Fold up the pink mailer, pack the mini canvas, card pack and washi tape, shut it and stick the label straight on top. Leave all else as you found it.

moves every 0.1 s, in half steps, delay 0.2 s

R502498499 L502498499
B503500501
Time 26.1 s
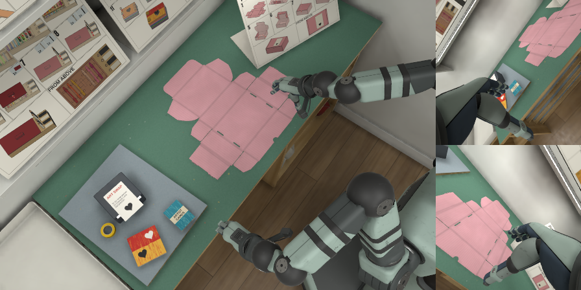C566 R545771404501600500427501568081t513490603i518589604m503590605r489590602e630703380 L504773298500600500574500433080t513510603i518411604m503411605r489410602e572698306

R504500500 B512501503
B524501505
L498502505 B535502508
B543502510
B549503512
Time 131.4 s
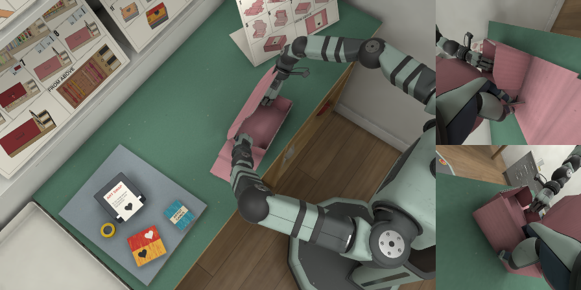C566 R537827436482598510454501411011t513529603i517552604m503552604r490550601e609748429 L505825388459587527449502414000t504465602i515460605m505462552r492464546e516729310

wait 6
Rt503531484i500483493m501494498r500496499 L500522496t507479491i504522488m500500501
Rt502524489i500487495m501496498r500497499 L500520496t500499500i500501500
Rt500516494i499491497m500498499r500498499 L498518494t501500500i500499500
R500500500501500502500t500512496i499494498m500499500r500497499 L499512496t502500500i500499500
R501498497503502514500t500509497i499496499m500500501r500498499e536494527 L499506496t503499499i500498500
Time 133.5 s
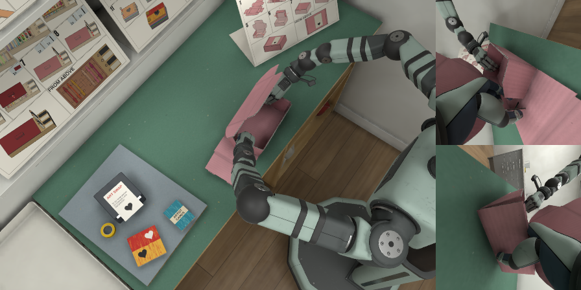C566 R536825436443582507454475415014t512526604i518553605m504553604r489552602e632756439 L508814385460588525450502413015t513480605i513442605m505463560r492466555e516718304

R501528497t501505499 L488488468505468481500m500500501
R501532497 L486496469505466481500
R506538498 L484498470506466483500m500500501
R506538498i500498500r500499500 L483500472506466483500
L481502473506468483500
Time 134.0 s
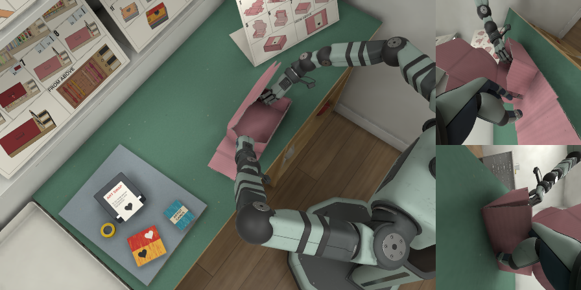C566 R536827436440580503455469416014t513526604i518553605m504553604r489552602e631760437 L507809376467593519478512403014t513479605i513442605m505463562r492466555e514717293

L481502473506468483500
L481500473506466483500
L483500472505466481500
L483500472505468481500
L482500470506468483500
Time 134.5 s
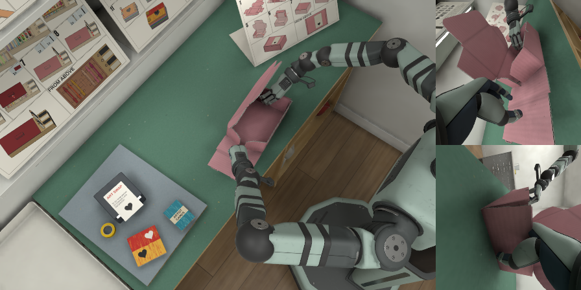C566 R536827436441580502455469416014t512526604i518553605m504553604r489552602e630759437 L503809368477596517511519403014t513479605i513442605m505463562r492466555e514718285

L483500472506466483500
L483500472506466483500
L484500474506468483500e502510467
L490500485504480488500
L496500495
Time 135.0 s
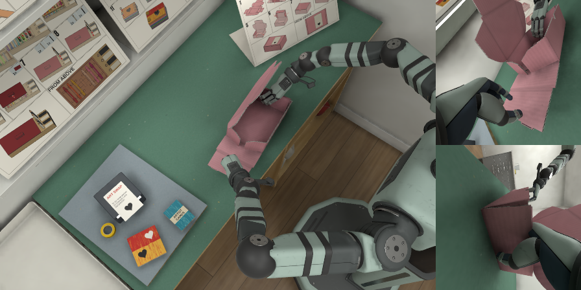C566 R536827436441580502455469416014t512526604i518553605m504553604r489552602e630759437 L499809360488598517542521412014t513479605i513442605m505463562r492466555e514720277

hold
hold
hold
hold
L500502504
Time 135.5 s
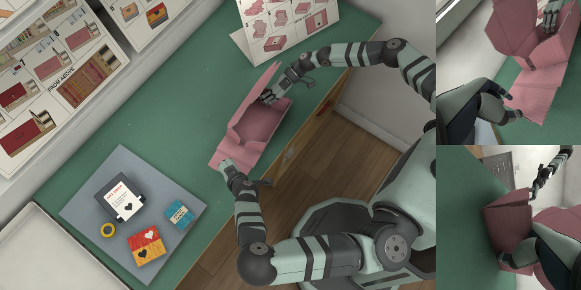C566 R536827436441581502455469416014t512526604i518553605m504553604r489552602e630760437 L498809358491598518548520415014t513479605i513442605m505463562r492466555e514720275

L498504505
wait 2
L501500502
hold
R504538499
R504542499
R504546499
hold
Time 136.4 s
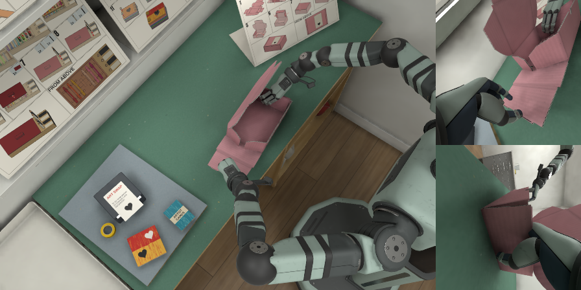C566 R536827436441580502455469416014t512526604i518553605m504553604r489552602e630760437 L498809359490598518548520415014t513479605i513442605m505463562r492466555e514721276

hold
R503536497
R505528496t502515495i500493497m500497499r501497499
R504526499t504529487i499484494m500493498r501495498
Rt507540476i499477489m500489495r501493498
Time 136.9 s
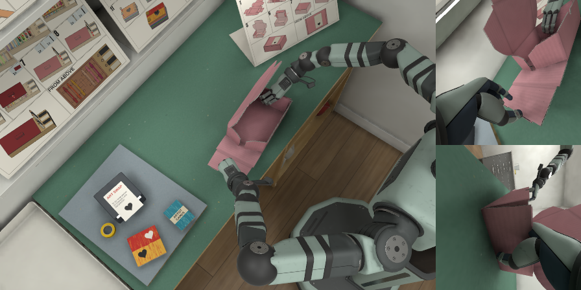C566 R536827436441581502455469417014t512526604i518553605m504553604r489552602e630759437 L498809359491598518548520415014t513479605i513442605m505463562r492466555e514721276

hold
Rt507539475i499477489m501489495
hold
Ri499477489
hold
hold
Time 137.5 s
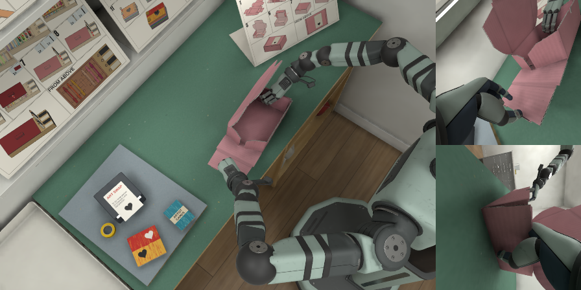C566 R536827437441580502455469416010t513529604i519552605m504552604r490552602e630759437 L498809359491598518548520415014t513479605i513442605m505463562r492466555e514721276

hold
Rt505533481i499480491m499491496
R502528495t503527487i499485494m499493497r500495498
R504536494t502520492i499489496m500495498r500496499
R505544496t502515494i498492497m500497499r500497499
R503546497t501512496i500494498m500498499
Rt501510497i500495499m500498500
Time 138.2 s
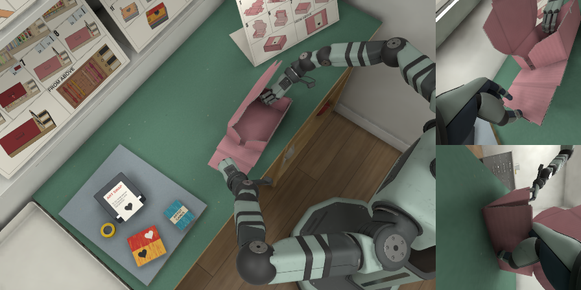C566 R536827437440580502455469416011t512528604i518552605m503552604r489552603e630760437 L498809359490598518548520415014t513479605i513442605m505463562r492466555e514720276

Rt501509498m500498500r501498499
Rt501508498i500496499m500499500
R505544496t502512497i499494498m500498499
R505538496t503525490i499487495m500494498r500496499
R503530497t506537479i499479490m501489495r500494498
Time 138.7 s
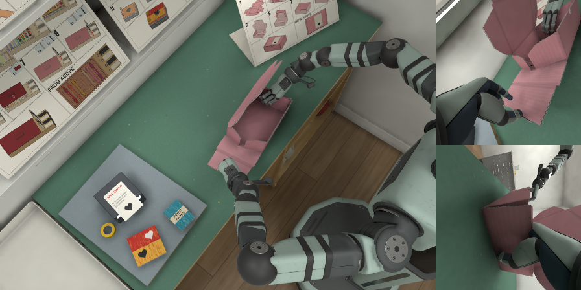C566 R536827436441580502455469416013t512527604i518552605m503553605r490552602e629760437 L498809359490598518548520415014t513479605i513442605m505463562r492466555e514721276

R503520497t507540475i499477489m501488495
R503512497i499476489r501493498
R503504497
R502498495t504532483i498482492m500491496r501495498
R502498495t501512496i499494498m500497499r500498499
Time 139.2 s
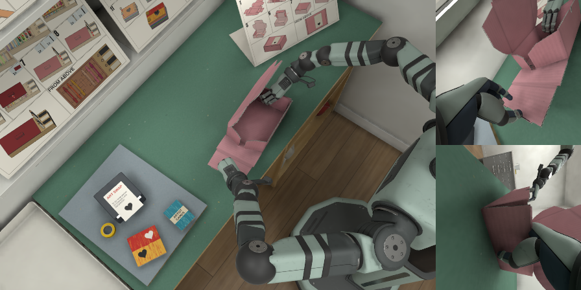C566 R536827437441581502454469416010t513529604i518552605m504552605r490552602e631759438 L497810359491598518548520415014t513479605i513442605m505463562r492466555e514721276

R503498497t500500499i501500500m500501500r499500500
Rt500500499i502501500r499501500
Rt500501500r500501500 L502500499
Rt500502500
Rt500503500
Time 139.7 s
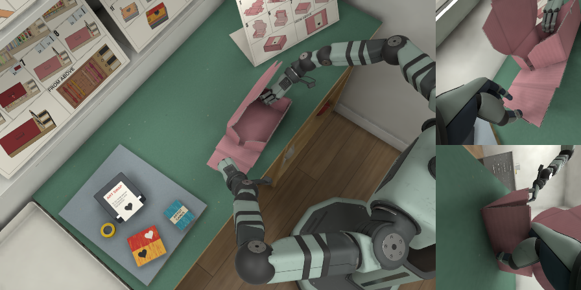C566 R536827436441580503455470416015t512526604i518553605m504553605r489552602e632758438 L498809359491598518548520415014t513479605i513442605m505463562r492466555e514720275

hold
Rt500504499i501499500
hold
hold
Rt501508498i499496499m500498500r500496500
Rt503524490i498487495m500494497r500495500
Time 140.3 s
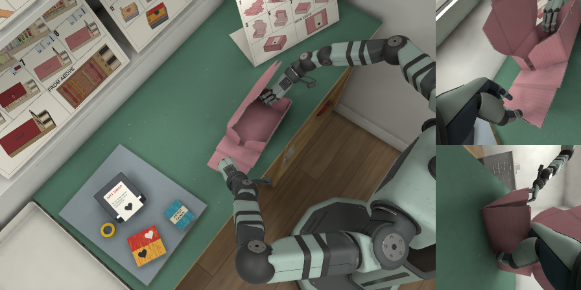C566 R536827436441580503455470416014t512526604i519553605m504553605r489553602e632758438 L498810359491598518548520415014t513479605i513442605m505463562r492466555e514720276

Rt505537479i498479490m500489495r501493498
Rt506540475i498477489m500488494r501491497
Ri499477489r501491496
hold
Rm501489495
hold
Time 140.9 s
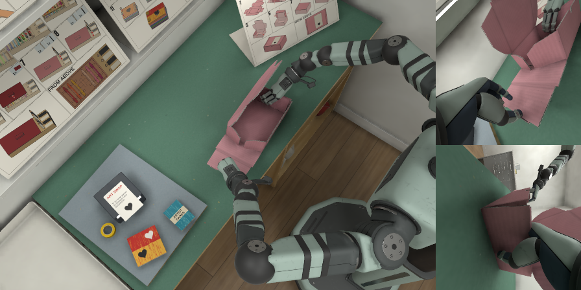C566 R536827436441580503455470416010t513529604i519551605m503551604r489550603e632758438 L498810359491598518548520415014t513479605i513442605m505463562r492466555e514720276

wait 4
Rt505533481i499482492m501492496r501494497
Rt503527488i499486495m501494498r501495498
Rt501519492i497490497m500496499r500496498
Rt500515495i495493498m500498500r500497499
R502506499t500512496i498494498m500498499
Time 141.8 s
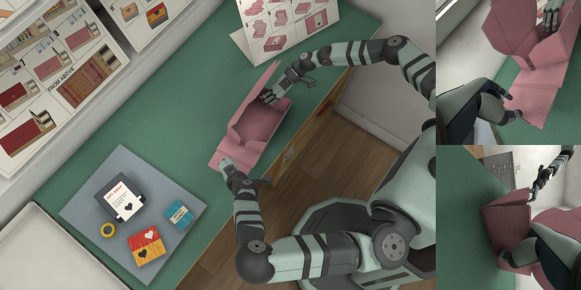C566 R536827436441580503455470416010t513528604i519551605m504552605r490551602e632758438 L498810359491598518548520415014t513479605i513442605m505463562r492466555e514720276

R500514500t501510497i499495498m500498499
R502520499t501509497i500496498m500499499r500497499
R502526499t501508498i500497499
R502532499t501507498m500499500r500498499
R502538499
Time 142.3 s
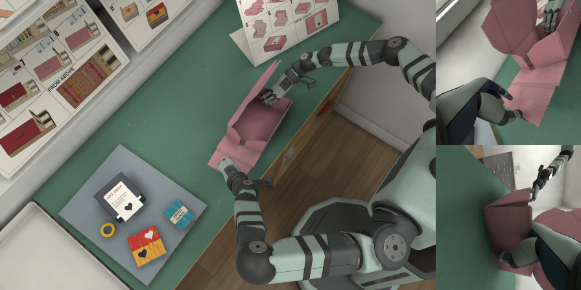C566 R536827436440580503455469416012t512528604i518552605m504552604r489551602e631759438 L498809359490598518548520415014t513479605i513442605m505463562r492466555e514720276

Rt501506499m500499500
Ri500497500r501499500
hold
hold
R502540499t501506499
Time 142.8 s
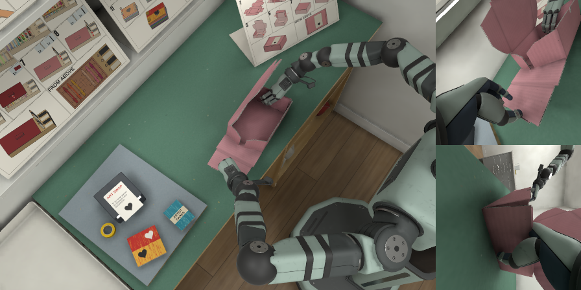C566 R536827436441581502455469416013t512527604i518553606m503553605r490552603e630759437 L498809359490598518548520415014t513479605i513442605m505463562r492466555e514721276

R502544499
hold
Rt501505498
hold
hold
R502534499504502500500t501507498 L503486507498506501500
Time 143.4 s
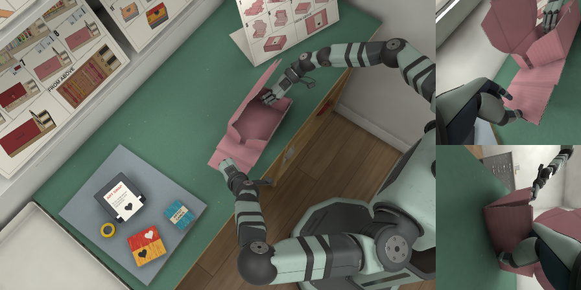C566 R536827436441581502455469416013t512527604i518553606m503553605r490552603e629759437 L498809359490598518548520415014t513479605i513442605m505463562r492466555e514721276

R502522499506502500500t502508498i499496498r500498499 L510472513498512501500
R502512499508500499500 L515468518500516500500
R502502499509500501500t502508498m500498499 L519474516499518498500
R501494497508500499500i500495499 L523480515497518499500
R501490497508500493500 L526484518498520501500
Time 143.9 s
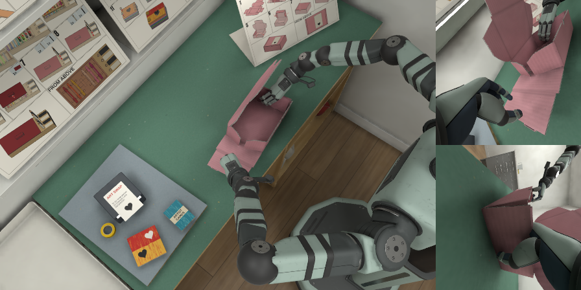C566 R536827436444582505454474415013t512527604i517553605m503553605r490552602e630757438 L501804362493598518539519410014t513479605i513442605m505463562r492466555e515717276

R499490498508498482500 L526488518498522501500
R499492496507496474500 L526490518499522498500
R499496496505494470500 L525490516499522498500
R500498496505494468500 L524492517500522500500
R501500497504496466500 L524492517498522501500
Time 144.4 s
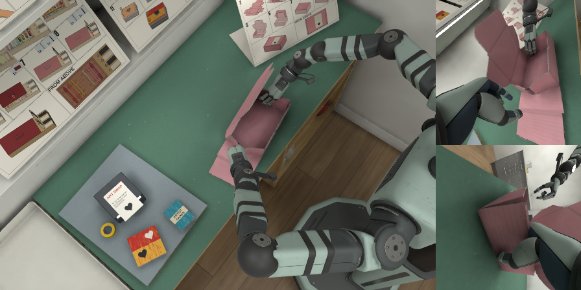C566 R536827436459591509453488413013t512527604i517552605m503552605r490551602e623750437 L507801367497598517521518404014t513479605i513442605m505463562r492466555e516714279

R499500498505496468500t500509498i500496499m500499500r500499500 L524492517497520499500
R501498497503498480500 L517494511500514500500
R501496497501500491500 L508496503500506500500
R504498499501500497500
hold
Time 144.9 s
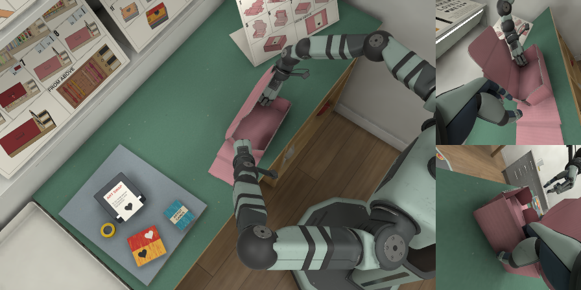C566 R536827436479597511454500411013t513527605i518553606m503552605r490551602e612745432 L511800370499599517507517402014t513479605i513442605m505463562r492466555e516713282

hold
L502500499
R503498497 L504500499
R505498496 L505500496
Rt498509497i500495498
hold
L502498499
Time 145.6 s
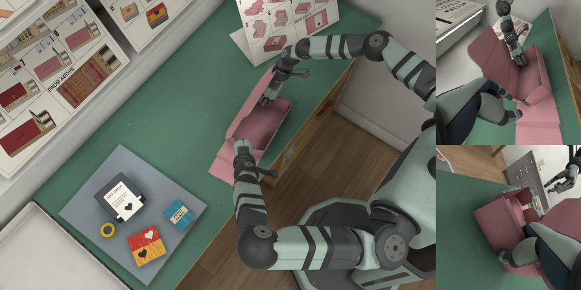C566 R537827436479597511454500411012t513528605i518553606m503552605r490551602e612745432 L511800370499599517508517402014t513479605i513442605m505463562r492466555e516713282

hold
Lt502499500i500499500m500500501
R503498497 Lt521489498i500484500m500500511r500501504
Lt539473488i502464495m498481535r499497523
Lt540458475i506449483m496439539r496465544
Lt520450464i508457479m499413513r493421528
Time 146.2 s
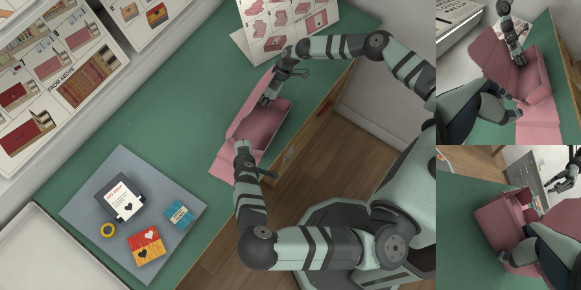C566 R537827435479597511454500411012t512528604i518553605m503552605r490551602e613745433 L511800370499599517508517402013t525474605i513433605m505464570r492467558e516713282

Lt496456466i508474482r495418502
Lt490474479
Lt493490493i501500501m501491492r500489493
Lt497503503i495518515m500511507r500505503
Lt495516510i492545524m499550514r502535515
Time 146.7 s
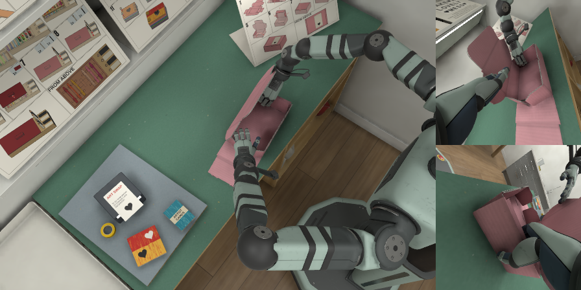C566 R537827435479597511454500411012t512528604i518553605m503552605r490551602e613744433 L511800370499599517508517402023t551415563i522382583m504376591r486382586e516713282

Lt487528511i494565518m500580492r504569499
Lt477536503i497556507m502570463r505572469
Lt476533496m506536460r504545456
Lt482523496m502508480r502514468
Li500505499m500502494
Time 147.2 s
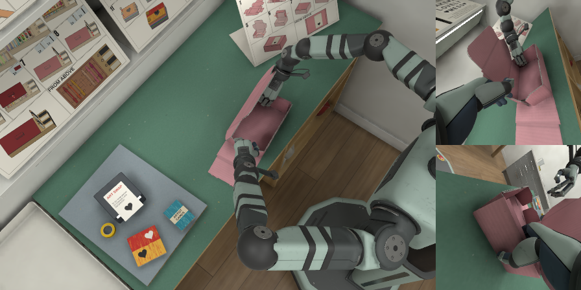C566 R537827435479597511454500411012t512528604i518553605m503552605r490551602e613744433 L511800370499599517508517402000t532445573i514449607m505460576r491461577e516713282

Lt495504498m500501497r500500496
L508502516500506500500t498502498i500503499m500500497
L522510551500520500500i501503499
L536516582500532500500
L541522595500538500500
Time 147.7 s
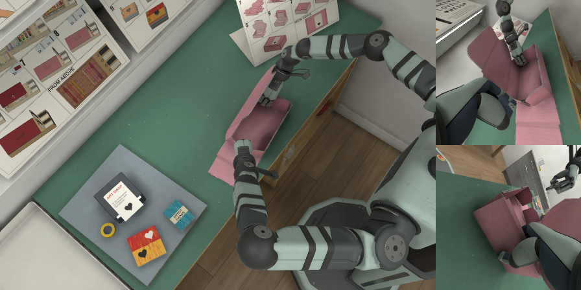C566 R537827435479597511454500411012t512528604i518553605m503552605r490551602e613745433 L512800372500599517504517401000t518462568i514458605m505463563r491466556e515713287

L541526595502534499500i500501500e504542599
L542534591502524499500
L539550577502516499500
L530572555502510499500
L517588532
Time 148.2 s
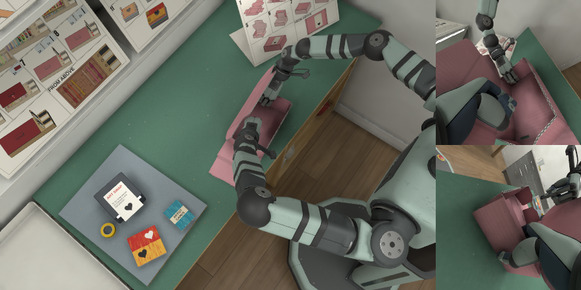C566 R537827436479597511454500411012t512528604i518553605m503552605r490551602e613744433 L522808396505599516477517404000t518463568i515460605m505463562r491466556e517723312

L508590514501502502500
L502574506501502502500
L502554499
L501532497
L502522493
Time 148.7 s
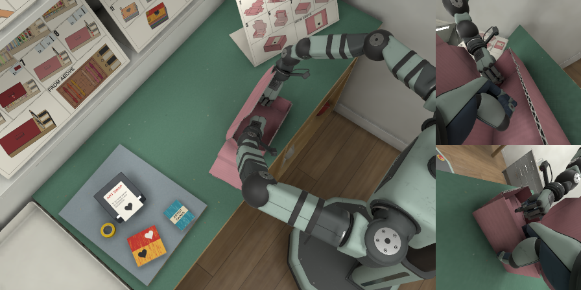C566 R537827436479597511454500411012t512528604i518553605m503552605r490551602e613744433 L525828403505599516473517405000t518463568i515460604m505463562r491466556e520738321

L501522491i499497501
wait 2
Rt500513496i499493498m500498500 Li499495502
Rt502526489i499485495m500494498r500497499
Rt506538477i499477489m501489495r501495498 Li499494502
Rt507540474i499476488m501488495r501494498
Rt507540474i499475488m501488495
